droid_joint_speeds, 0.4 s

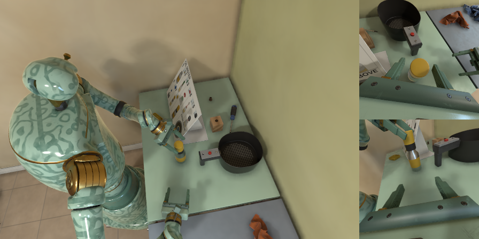R joints -34 62 -1 106 -39 45 -132, 322 -301 78, 50 81 -31, 85 -53 1, 80. L joints 34 2 -57 112 42 -95 -134, 416 -124 166, 47 -55 -69, -76 -65 0, 70. Torso joints 343. Base. Camera 276 -597 1071, 19 55 -82, 90 -42 -8

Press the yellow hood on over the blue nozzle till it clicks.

[0.00, 0.00, 0.00, 0.00, 0.00, 0.00, 0.00, 0.27, 0.07, -0.07, 0.25, 0.40, 0.48, -0.74, 0.27, 0.36, 0.000, 0.000, 0.000, 0.000]
